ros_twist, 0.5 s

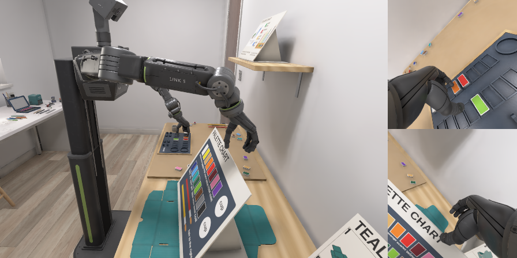R 609 -491 290, -16 1 -99, 97 21 -15, 47, tips 13 9 104, 18 69 105, 3 69 105, -11 69 102, -23 71 91. L 413 171 48, -15 0 -99, -99 -1 15, 27, tips 13 -12 104, 13 -66 105, 5 -37 61, -9 -34 53, -18 -33 49. Base. Camera 478 -1075 563, 0 93 -36, 100 1 3

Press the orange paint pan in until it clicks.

right_twist: {linear: {x: -0.001, y: -0.001, z: 0.000}, angular: {x: 0.00, y: 0.00, z: 0.00}}
right_gripper: {position: 0.046}
right_thumb: {thumb_x: 0.000, thumb_y: 0.000, thumb_z: 0.000}
right_index: {index_x: 0.000, index_y: 0.000, index_z: 0.000}
right_middle: {middle_x: 0.000, middle_y: 0.000, middle_z: 0.000}
right_ring: {ring_x: 0.000, ring_y: 0.000, ring_z: 0.000}
right_little: {little_x: 0.000, little_y: 0.000, little_z: 0.000}
left_twist: {linear: {x: -0.002, y: -0.001, z: 0.000}, angular: {x: 0.00, y: 0.00, z: 0.00}}
left_gripper: {position: 0.027}
left_thumb: {thumb_x: 0.000, thumb_y: 0.000, thumb_z: 0.000}
left_index: {index_x: 0.000, index_y: 0.000, index_z: 0.000}
left_middle: {middle_x: 0.000, middle_y: 0.000, middle_z: 0.000}
left_ring: {ring_x: 0.000, ring_y: -0.001, ring_z: 0.002}
left_little: {little_x: 0.000, little_y: 0.000, little_z: 0.000}
cmd_vel: {linear: {x: 0.000, y: 0.000}, angular: {z: 0.000}}
